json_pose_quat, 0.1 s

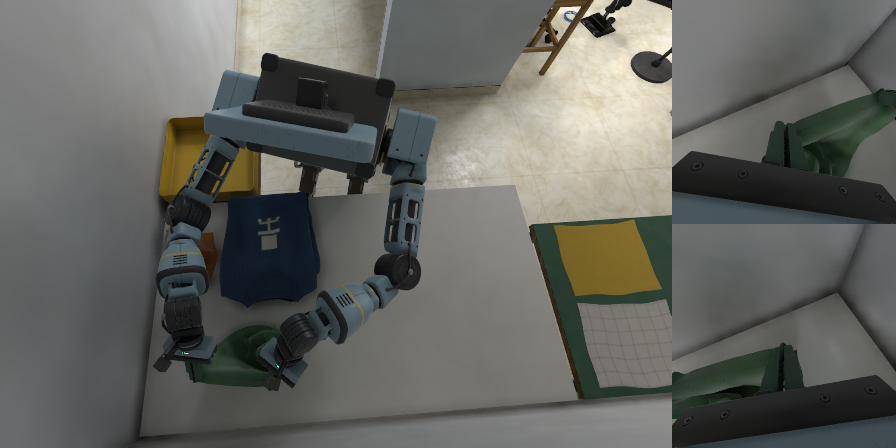R 783 -141 181, 66 11 -74, 15 -99 -1, 4. L 752 51 180, 64 -25 -73, -35 -94 1, 4. Base. Camera 628 184 1114, -34 -9 -94, -26 96 1
{"right": {"position": [0.783, -0.141, 0.181], "rotation": [0.033, -0.931, -0.070, -0.356], "gripper": 0.004}, "left": {"position": [0.752, 0.051, 0.180], "rotation": [0.070, 0.916, -0.164, 0.359], "gripper": 0.004}, "base": [0.000, 0.000, 0.000]}

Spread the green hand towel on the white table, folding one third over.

{"right": {"position": [0.767, -0.149, 0.209], "rotation": [0.031, -0.928, -0.076, -0.364], "gripper": 0.000}, "left": {"position": [0.732, 0.056, 0.209], "rotation": [0.069, 0.917, -0.169, 0.354]}}
